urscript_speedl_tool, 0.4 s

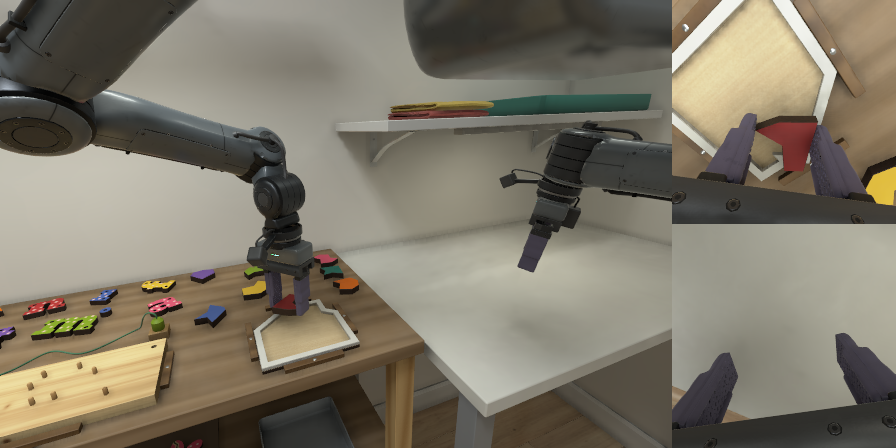R 383 266 607, -17 98 11, 57 0 82, 94. L -102 318 541, 0 100 0, -88 -1 48, 52. Base. Camera 365, -1 29 96, 100 4 0

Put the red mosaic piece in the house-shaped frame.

speedl(in_tool([0.000, 0.000, 0.000, 0.00, 0.00, 0.00]), a=5) # right
rq_move(0) # right
speedl(in_tool([-0.002, -0.002, 0.011, 0.00, 0.00, -0.02]), a=5) # left
rq_move(141) # left
set_base([0.000, 0.000, 0.000])
